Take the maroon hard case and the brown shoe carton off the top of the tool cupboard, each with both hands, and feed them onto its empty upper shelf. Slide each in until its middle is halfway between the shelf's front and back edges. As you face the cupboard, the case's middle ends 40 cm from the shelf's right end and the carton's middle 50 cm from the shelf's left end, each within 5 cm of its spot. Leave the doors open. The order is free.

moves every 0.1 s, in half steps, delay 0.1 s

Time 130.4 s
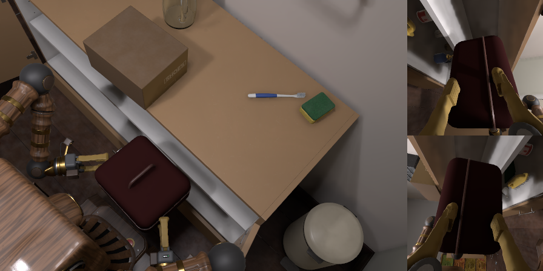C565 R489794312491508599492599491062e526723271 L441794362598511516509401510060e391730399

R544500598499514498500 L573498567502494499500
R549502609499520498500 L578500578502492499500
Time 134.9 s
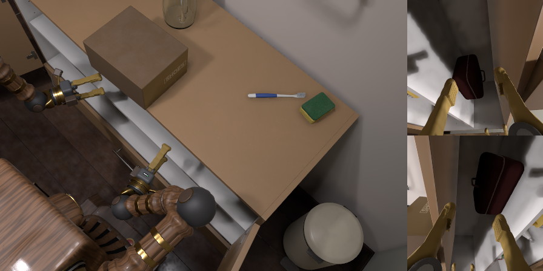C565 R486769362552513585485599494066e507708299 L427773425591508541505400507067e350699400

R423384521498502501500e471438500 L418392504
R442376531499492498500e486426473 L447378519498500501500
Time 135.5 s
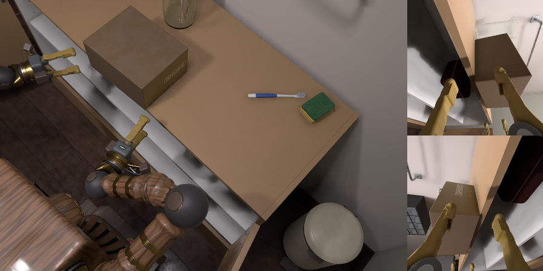C565 R474737374542513590487599491066e503687291 L415741431591510540507401509067e336670377

R552448568502468493500e548506433 L520424526501498502500
R543470548503478495500 L515450517
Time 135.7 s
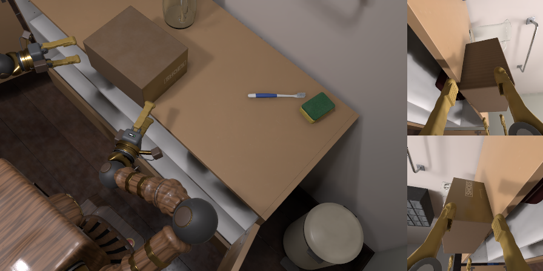C565 R478733380534512593490599491066e505686286 L417734433591511540508401509067e336668374

R523488525501486498500 L506474507
L501488502500500500500
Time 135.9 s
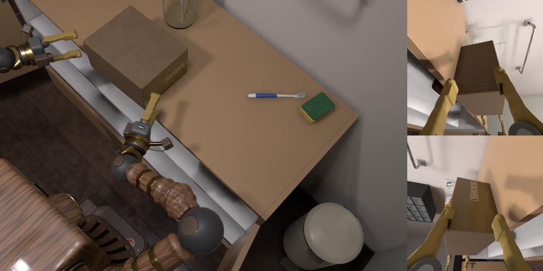C565 R482730384528511595492599491066e508686282 L419731434591511541507401510067e337666371

R502498501
hold
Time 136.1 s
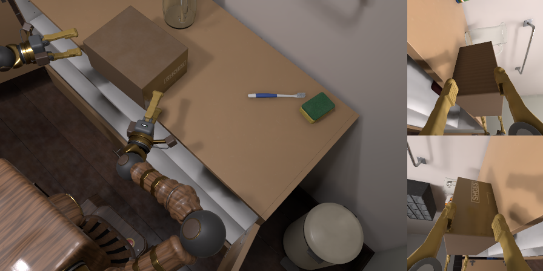C565 R482730385526511596492599491066e509686280 L419730435591511541508401510067e337665371

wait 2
L497498497
R497498497 L495498495
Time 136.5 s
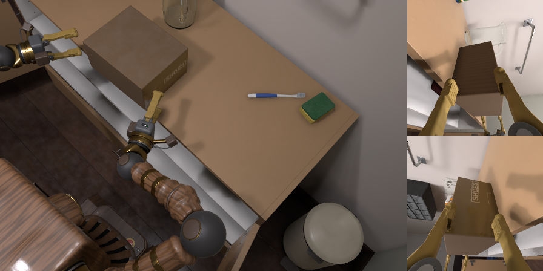C565 R483730385526511596492599491066e509686280 L419730435591511541508401510067e337665371

hold
hold
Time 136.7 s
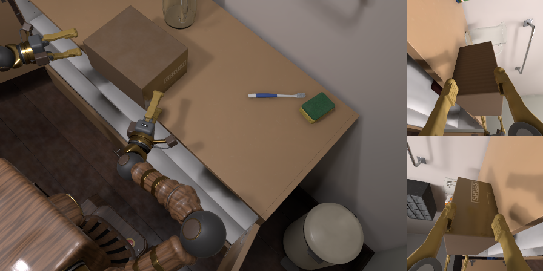C565 R483730385526511596492599491066e509686280 L419730435591511541508401510067e337665371

hold
hold
R505500509 L513500509
